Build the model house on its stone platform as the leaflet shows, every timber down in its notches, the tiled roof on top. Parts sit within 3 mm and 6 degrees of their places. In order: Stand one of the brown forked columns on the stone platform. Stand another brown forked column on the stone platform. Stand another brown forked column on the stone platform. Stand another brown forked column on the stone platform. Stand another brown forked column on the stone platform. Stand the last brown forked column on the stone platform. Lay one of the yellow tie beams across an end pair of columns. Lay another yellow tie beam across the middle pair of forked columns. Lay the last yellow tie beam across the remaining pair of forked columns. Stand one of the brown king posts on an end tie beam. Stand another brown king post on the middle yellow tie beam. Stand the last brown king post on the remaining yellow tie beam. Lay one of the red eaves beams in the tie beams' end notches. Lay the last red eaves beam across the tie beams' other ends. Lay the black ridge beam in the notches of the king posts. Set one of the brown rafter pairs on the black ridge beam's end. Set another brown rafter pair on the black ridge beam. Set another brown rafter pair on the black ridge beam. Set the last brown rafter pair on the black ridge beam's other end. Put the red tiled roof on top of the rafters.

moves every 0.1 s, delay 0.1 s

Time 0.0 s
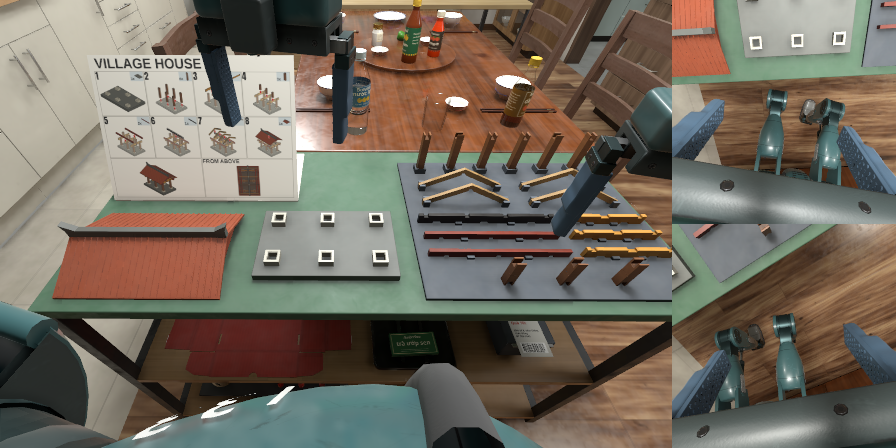C546 R570559301500600499596500473110e625515251 L488545327500600499596500472110e415501311 E516546

hold
B500499503
B500496510
B500492519
B500489528
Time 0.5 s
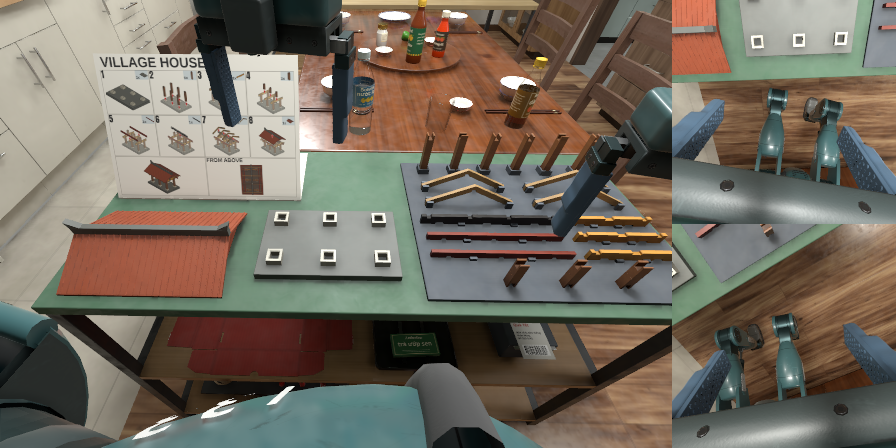C546 R570559301500600499596500473110e625515251 L488545327500600499596500472110e415501311 E516546

B500485537
B501482546
B501479554
B501477560
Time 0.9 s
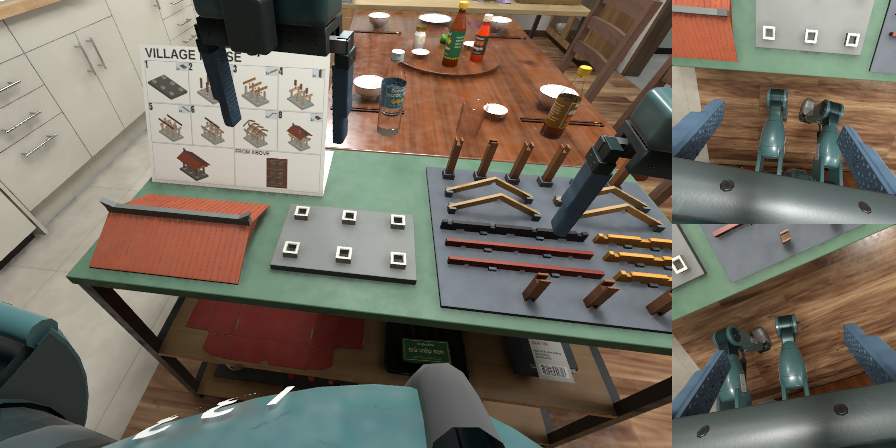C546 R570559301500600499596500473110e625515251 L488545327500600499596500472110e415501311 E516546

B501474565
B501472570
B502471574
B502470577
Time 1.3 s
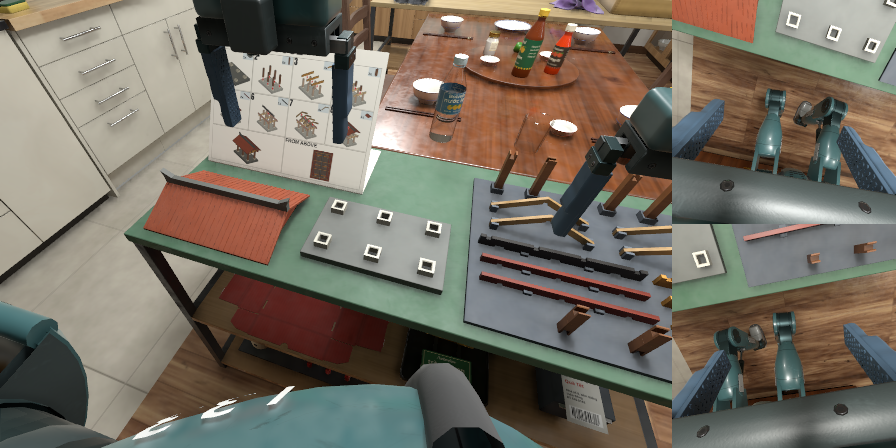C546 R570559301500600499596500473110e625515251 L488545327500600499596500472110e415501311 E516546

B502470578
B502469579
B502470578
B502471575
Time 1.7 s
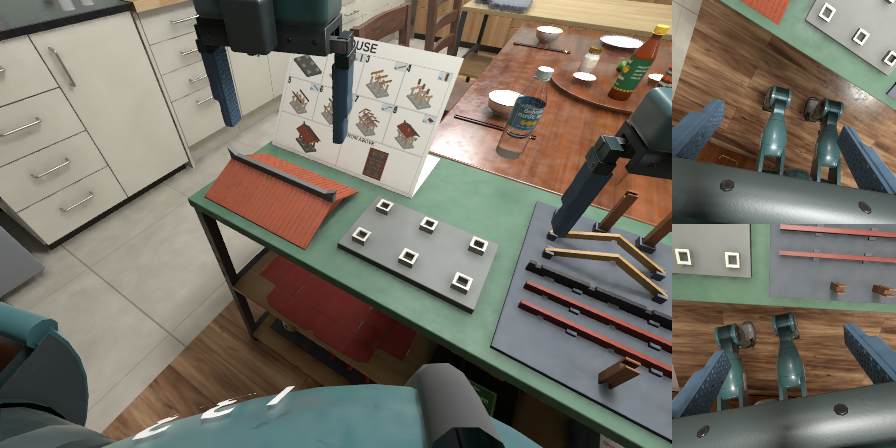C546 R570559301500600499596500473110e625515251 L488545327500600499596500472110e415501311 E516546

B502472572
B501473568
B501475562
B501478556
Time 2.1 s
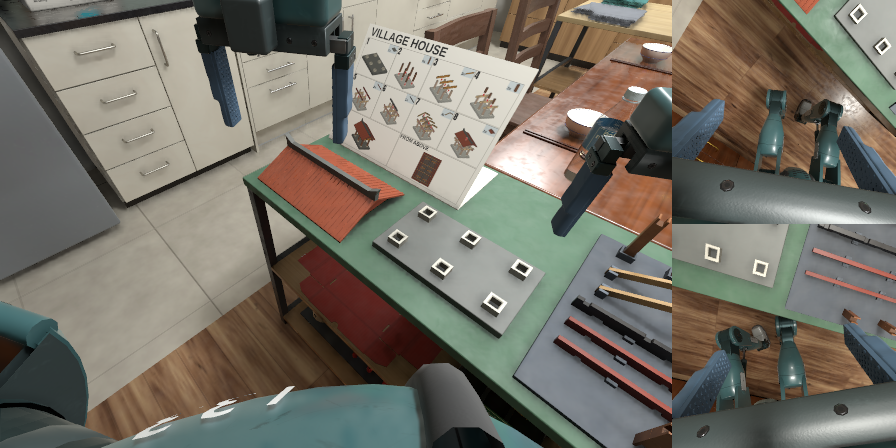C546 R570559301500600499596500473110e625515251 L488545327500600499596500472110e415501311 E516546

B501481549
B500484541
B500488532
B500491523
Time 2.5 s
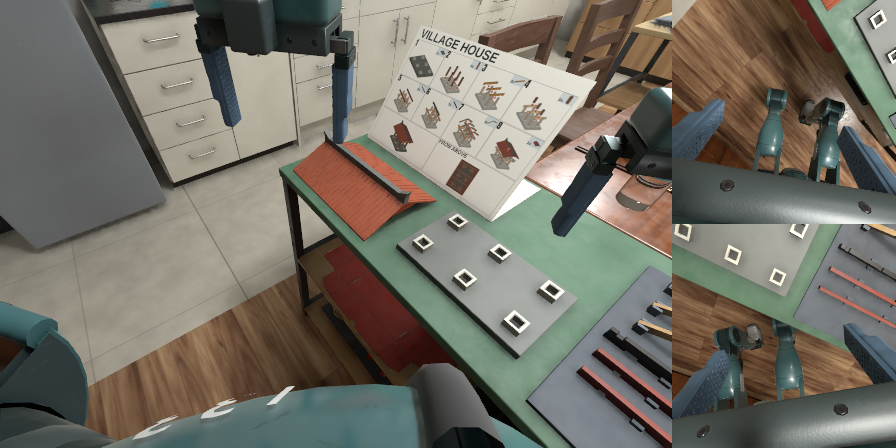C546 R570559301500600499596500473110e625515251 L488545327500600499596500472110e415501311 E516546

B500495514
hold
hold
hold
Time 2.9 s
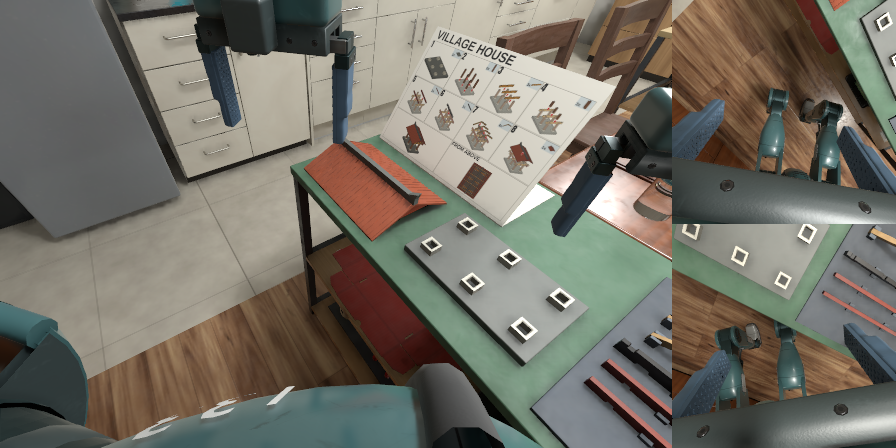C546 R570559301500600499596500473110e625515251 L488545327500600499596500472110e415501311 E516546

hold
E497500
E479498
E449496
E416494
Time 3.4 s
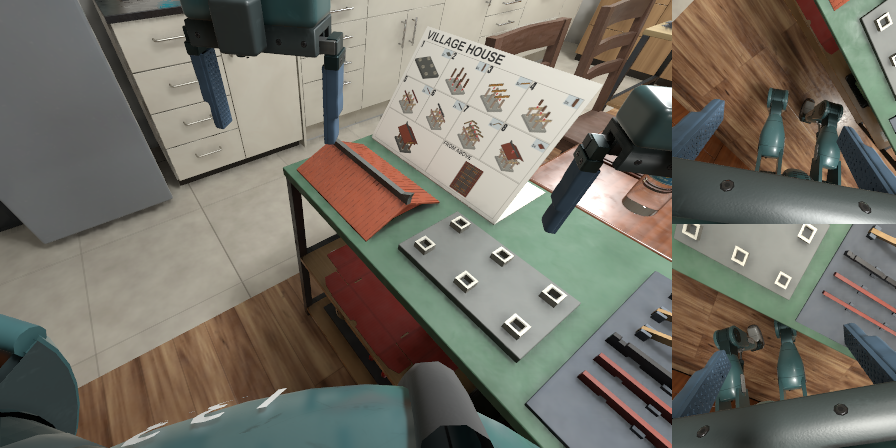C546 R564559306500600499598500481110e623515261 L480545325500600499598500480110e409501303 E512546

E391492
E381492
E390492
E416494
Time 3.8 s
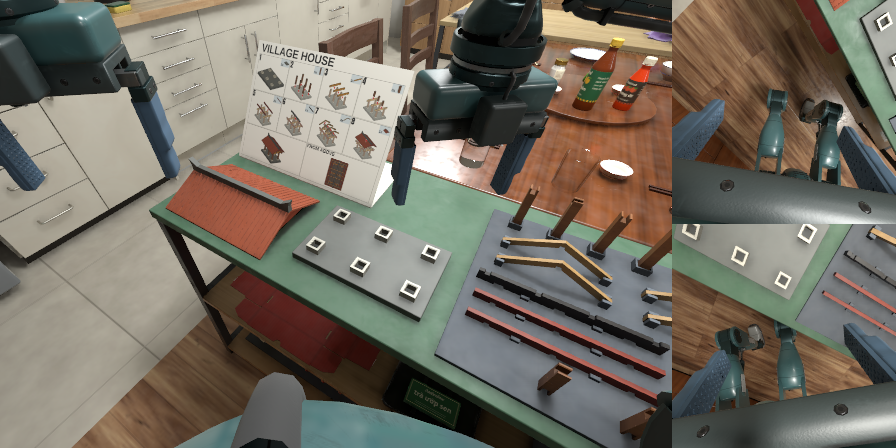C544 R521560326500600500596500529110e595516314 L438546304500600499596500528110e385502251 E484544

hold
hold
hold
hold
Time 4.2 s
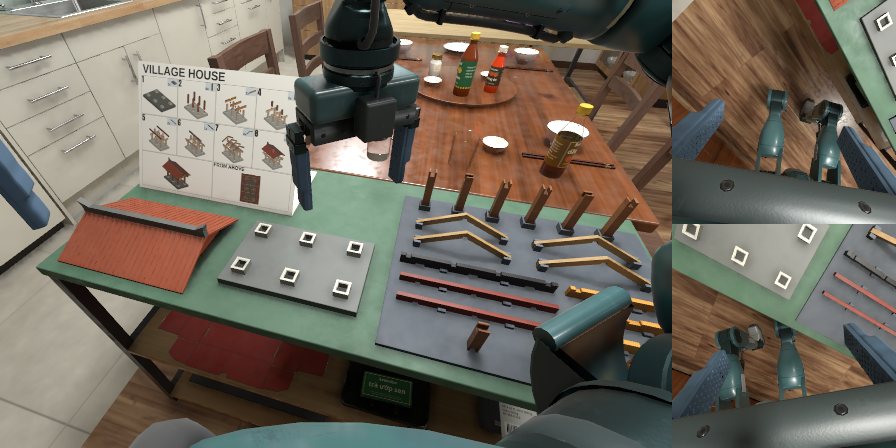C543 R505560328501600500590500545110e580516328 L427546292500600499590500544110e384502231 E474543

hold
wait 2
R504503506500504500460 L492503498500497500500
R508506513500508500460 L484506495500493500500
R511508516500512500460 L476509493500489500500
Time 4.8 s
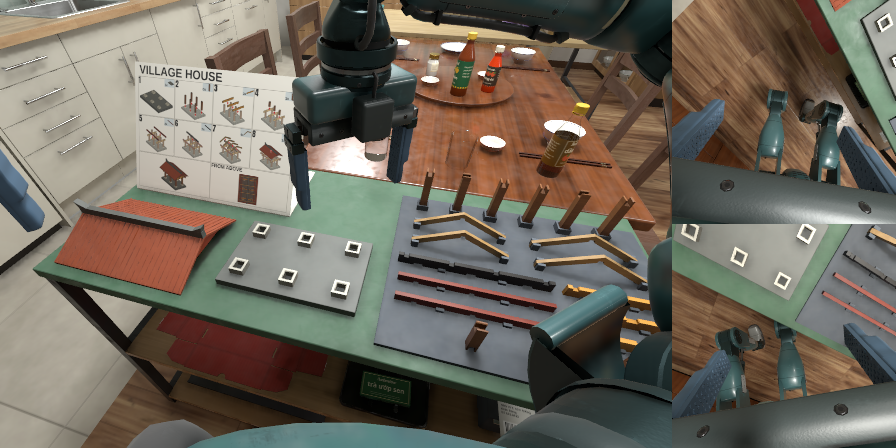C543 R506561330500600500591500541105e581517328 L424547291501600499588500547110e382504229 E474543

R512508517500516500460 L470510492500485500500
R511508517500518500460 L468511491500484500500
R511508518500518500460 L468512490500484500500e491510478
R512508518500517500461 L468512490500483500500
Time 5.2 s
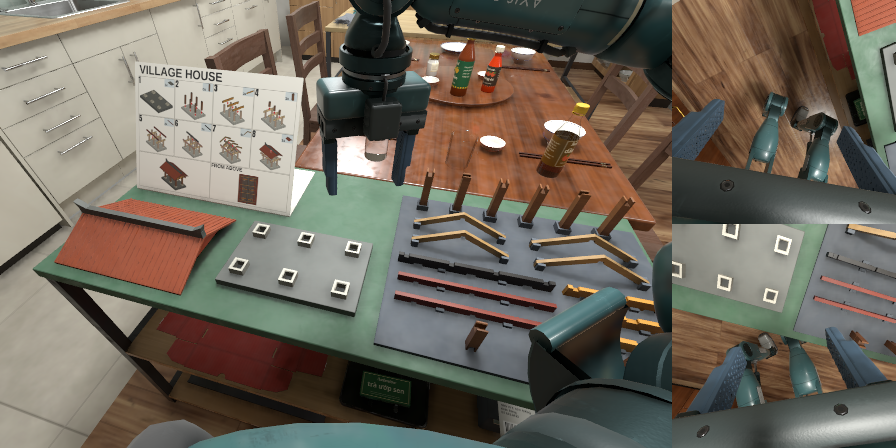C543 R511565337500600499598500517069e585520326 L411552288501600500576500565110e377509220 E474543

R512508518501517500500 L468511491500483501500
R511508517500518500500 L467512491500484501500
R511508518500518500500 L469511491500485500500
R512508518500517500500 L474509492500488500500
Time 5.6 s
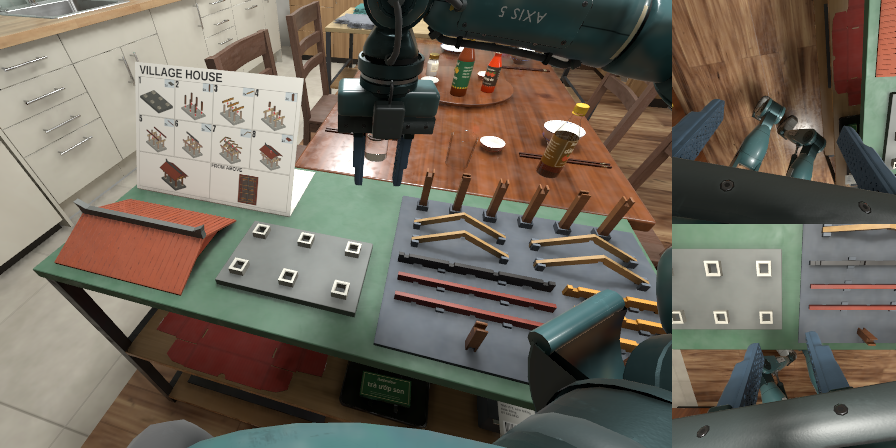C543 R517569345500600499599500490034e589523325 L397557283500600500557500582110e374515211 E474543

R512508517500517500500 L480507494500492501500
R511508517500518500500e505501497 L490504497
R511508518500518500500 L497501499
R512508518501517500500
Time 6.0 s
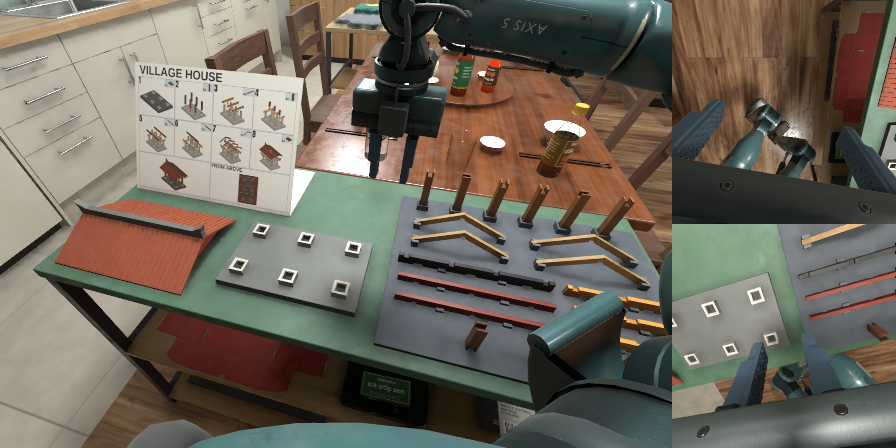C543 R522572353500600499593499463034e591524324 L390559281500600500548500588110e374518209 E474543

R512509517501517499500
R511508517500518500500
R511508518500517500500
R512508518500517500500
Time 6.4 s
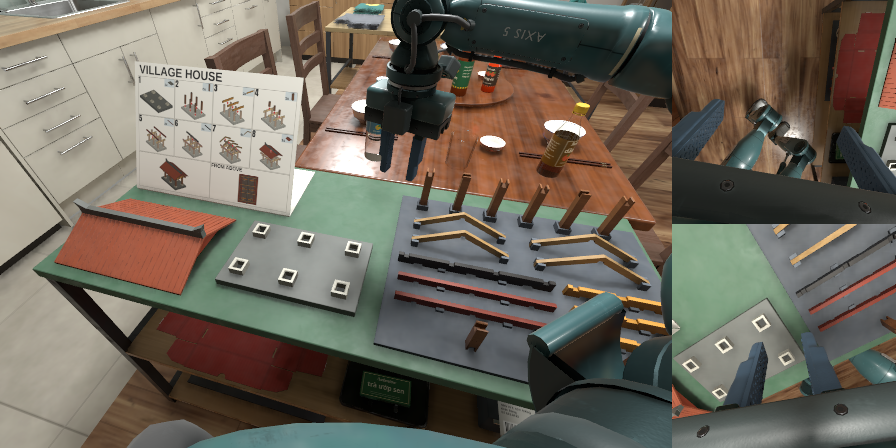C543 R527576361500600499580499439034e592526324 L390559281500600500548500588110e374517209 E474543

R511508517500518500500
R511508517500518500500
R511508518500517500500
R512508518501517500500
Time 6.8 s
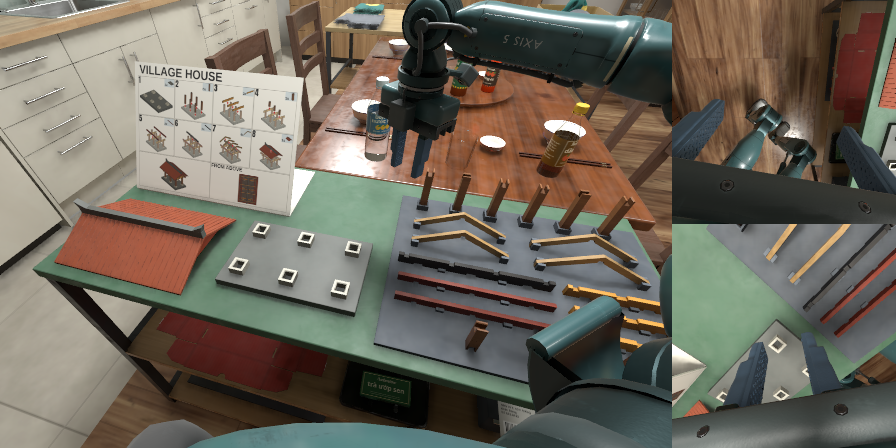C543 R532580369501600499560499420034e592528324 L390559281500600500548500588110e374517209 E474543

R512508517501517500500
R512508517500518500500e498499501
R511509518500518500500 Le501497499
R510508518500517500500
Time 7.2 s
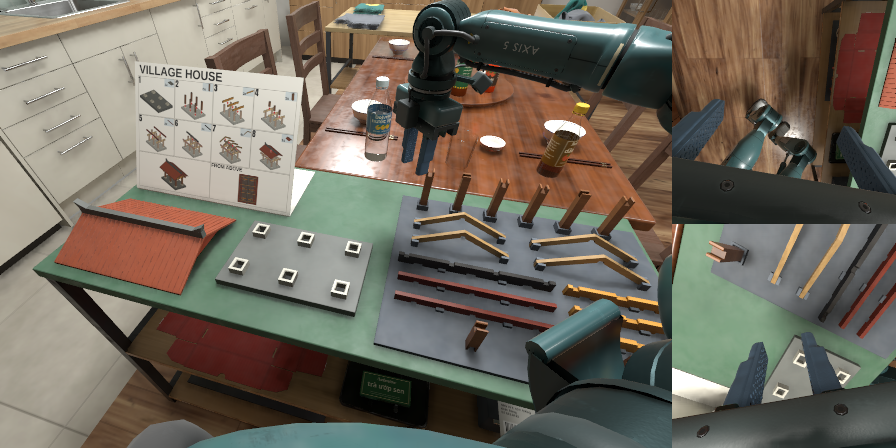C543 R538583377501600499536499407034e591528325 L390559281500600500548500588110e374517209 E474543

R512508517500517500500
R512508517500518500500
R511508518500518500500
R511508518501517500500
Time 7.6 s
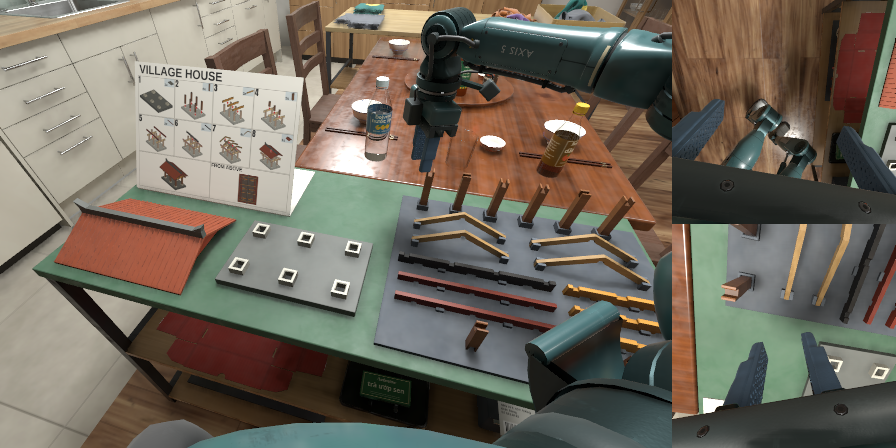C543 R543587385500600499510499400034e589529327 L390559281500600500548500588110e374517209 E474543

R511509517501517500500
R512509517500517500500
R512508518500517500500
R511508517500512500500
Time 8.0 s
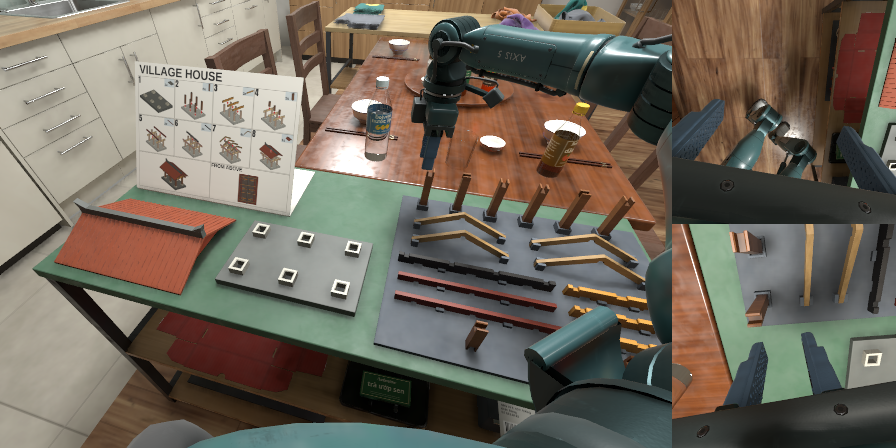C543 R548591393500600499483499401034e586531329 L390559281500600500548500588110e374517208 E474543

R510507515500506500500
R505504509
R501501503
L500500500
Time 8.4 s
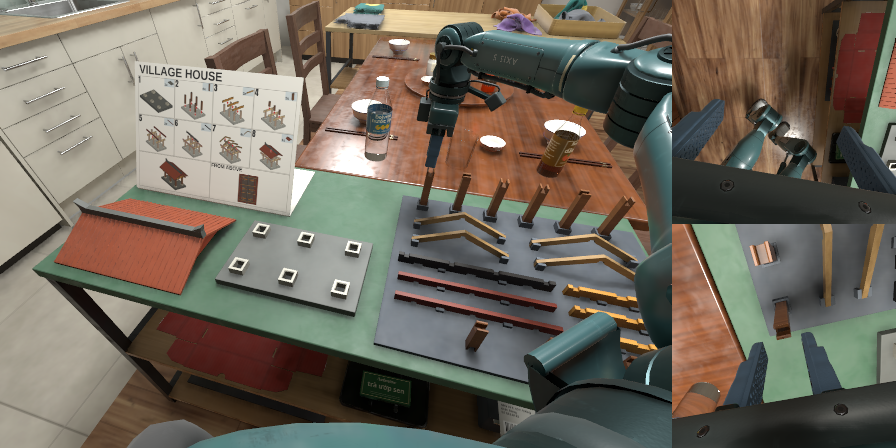C543 R551593398500600499474499403034e583532330 L390559281500600500548500588110e374517208 E474543

R500500500
R501501500
R503508499500500499500
R504517498
R503523499
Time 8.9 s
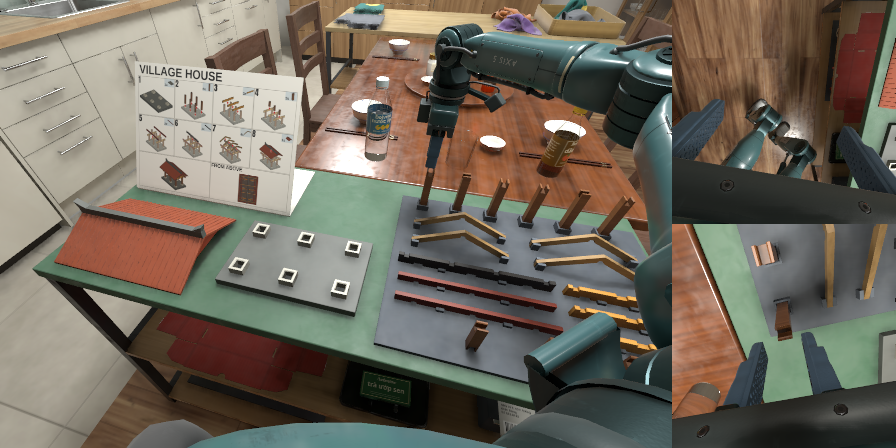C543 R552596398501600499475500403034e584534330 L390559281500600500548500588110e374517209 E474543

R502525500
R500520500
R499513500
R500506500
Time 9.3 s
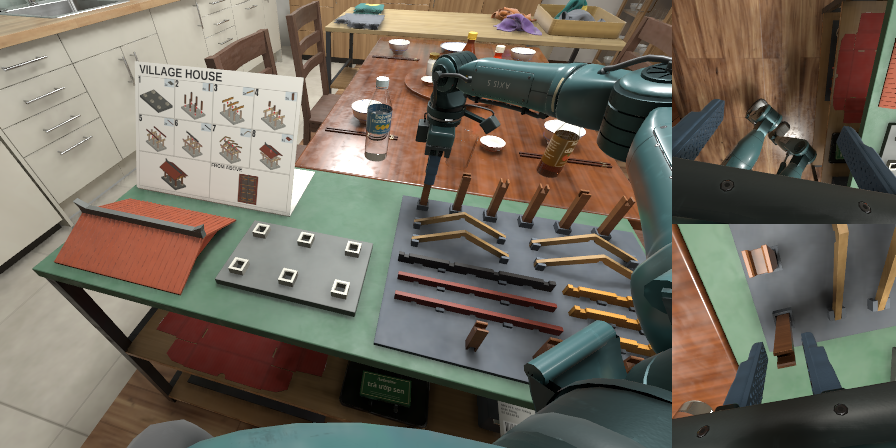C543 R552605397501600499475500403034e583537330 L390559281500600500548500588110e374517209 E474543

hold
hold
R500500500500500500466
hold
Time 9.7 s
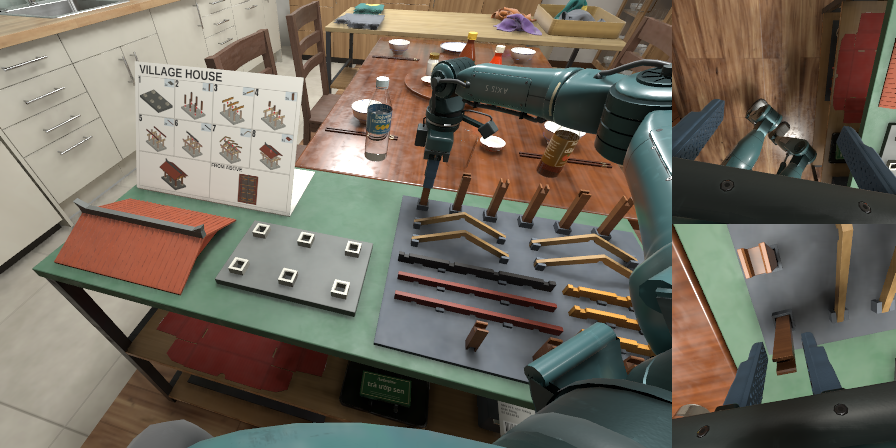C543 R553606397501600499475500403030e583537330 L390559281500600500548500588110e374517209 E474543

hold
hold
hold
hold
R500498500
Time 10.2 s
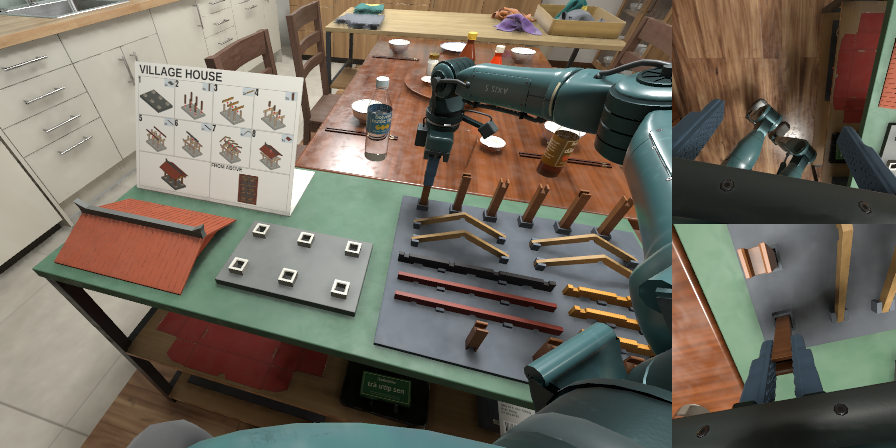C543 R553606397501600499475500403016e583537330 L390559281500600500548500588110e374517209 E474543

R500491500
R500482500
R500472499
R500466499e501485499
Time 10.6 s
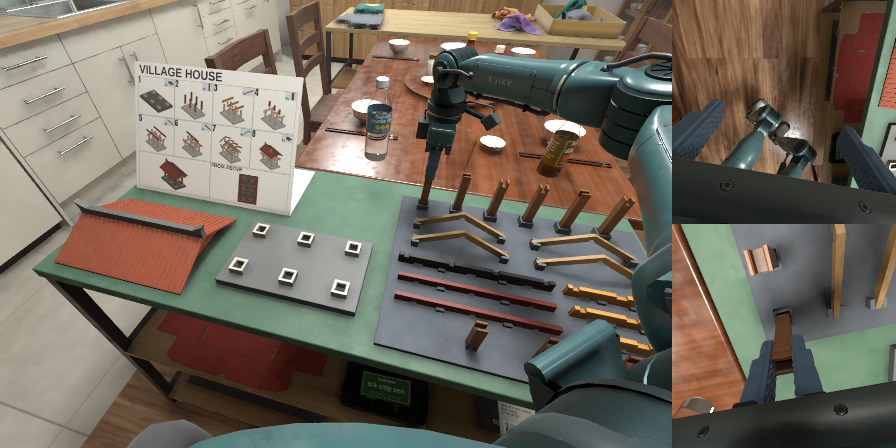C543 R553599397501600499475500403016e584535330 L390559281500600500548500588110e374517209 E474543

R500470500e500486498
R500478500
R500489500
hold
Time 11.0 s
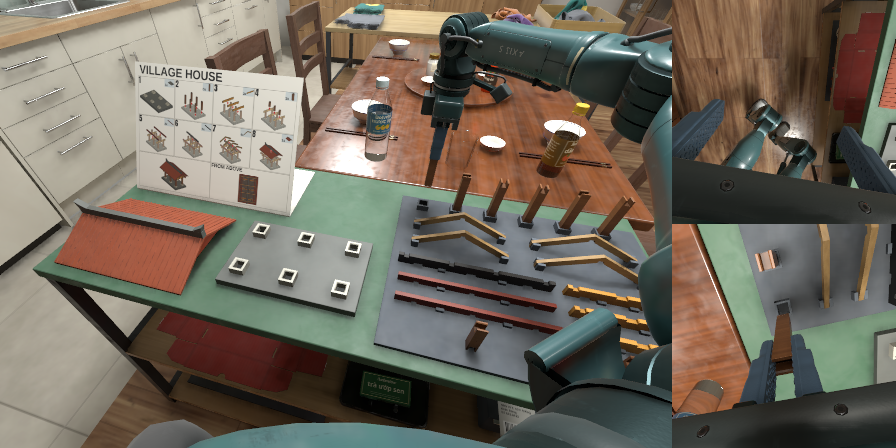C543 R553589397501600499474500403016e584530329 L390559281500600500548500588110e374517209 E474543

R500500500
hold
R499500499
R492500496
R483500492
R472501486
